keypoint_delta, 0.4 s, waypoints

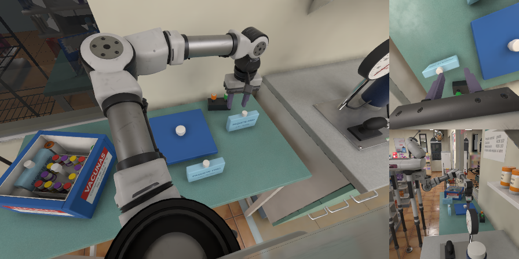R 157 443 470, 0 100 -1, -99 0 -15, 46. Base. Head -16 52. Camera 598, 0 79 62, 100 0 0

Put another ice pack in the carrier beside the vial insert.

R547517516501499509504501493 B500500500
